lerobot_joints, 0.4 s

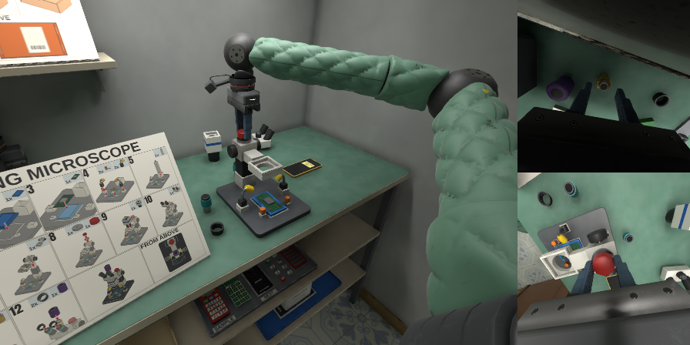R joints 112 64 -99 107 102 -97 -42, 722 -404 1019, 0 0 -100, 100 -9 0, 37. L joints 95 29 -95 69 -85 89 -135, 980 182 890, 0 0 -100, 9 -100 0, 43. Torso joints 513. Base. Camera 137 -53 1295, 70 -49 -52, -57 -82 0
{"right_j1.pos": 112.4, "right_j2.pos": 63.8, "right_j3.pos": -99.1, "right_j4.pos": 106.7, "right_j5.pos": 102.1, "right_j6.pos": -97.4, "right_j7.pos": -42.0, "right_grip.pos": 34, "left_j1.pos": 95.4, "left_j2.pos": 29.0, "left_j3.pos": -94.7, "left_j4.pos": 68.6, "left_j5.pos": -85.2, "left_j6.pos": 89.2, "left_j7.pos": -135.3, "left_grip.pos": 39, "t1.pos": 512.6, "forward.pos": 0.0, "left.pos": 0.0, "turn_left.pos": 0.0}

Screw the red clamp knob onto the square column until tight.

{"right_j1.pos": 114.3, "right_j2.pos": 63.6, "right_j3.pos": -101.8, "right_j4.pos": 106.6, "right_j5.pos": 102.6, "right_j6.pos": -96.3, "right_j7.pos": 7.6, "right_grip.pos": 24, "left_j1.pos": 95.4, "left_j2.pos": 29.0, "left_j3.pos": -94.7, "left_j4.pos": 68.6, "left_j5.pos": -85.2, "left_j6.pos": 89.1, "left_j7.pos": -135.3, "left_grip.pos": 39, "t1.pos": 513.7, "forward.pos": 0.0, "left.pos": 0.0, "turn_left.pos": 0.0}
